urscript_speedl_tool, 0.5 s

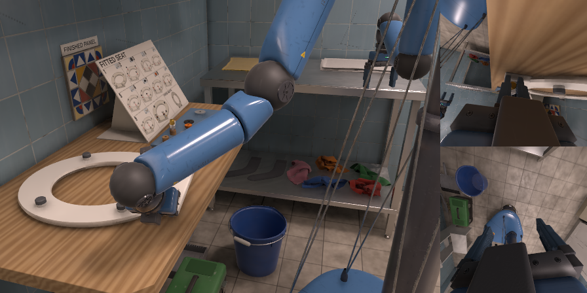R 599 397 1396, 0 100 0, 99 0 13, 94. L -129 475 694, 9 71 70, -99 0 13, 14. Base. Camera 509, -1 42 91, 100 2 0

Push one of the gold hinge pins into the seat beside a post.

speedl(in_tool([0.000, 0.000, 0.000, 0.00, 0.00, 0.00]), a=5) # right
rq_move(0) # right
speedl(in_tool([-0.019, 0.000, 0.021, 0.00, 0.00, 0.00]), a=5) # left
rq_move(254) # left
set_base([0.000, 0.000, 0.000])
